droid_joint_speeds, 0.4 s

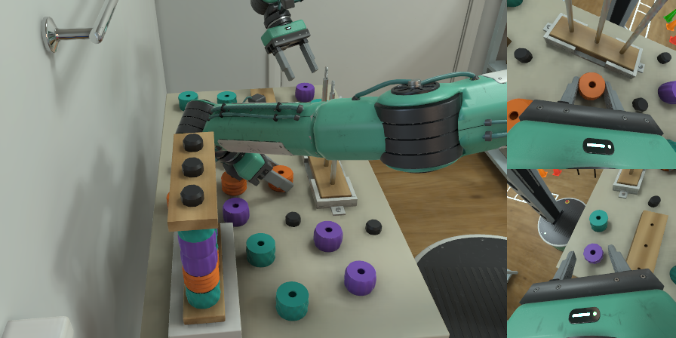R joints 79 51 -89 80 -51 89 -102, 576 -271 68, -43 57 -70, 80 60 -1, 64. L joints 84 15 -107 49 134 -100 52, 631 101 22, -66 -26 -70, -37 93 0, 47. Torso joints 527. Base. Camera 645 881 616, 4 -80 -59, -100 -4 -2

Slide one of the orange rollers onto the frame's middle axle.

[0.00, 0.00, 0.01, 0.00, 0.00, 0.01, 0.01, 0.42, 0.29, 0.15, 0.01, 0.38, 0.17, -0.03, 0.26, 0.66, -0.004, 0.000, 0.000, 0.000]
